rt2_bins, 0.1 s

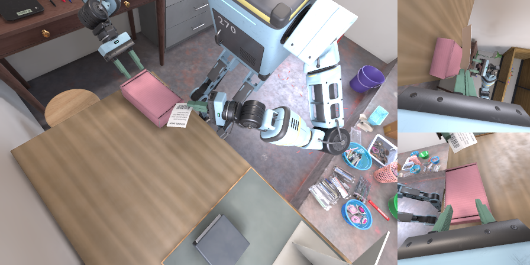R 488 -161 876, -10 75 -65, 99 13 0, 54. L 439 99 903, 42 -84 -33, 6 -34 94, 0. Base. Camera 741 332 1448, -40 -23 -89, -71 69 15

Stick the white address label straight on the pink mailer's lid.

0 128 128 128 128 128 128 131 128 105 127 132 130 107 255 128 128 128
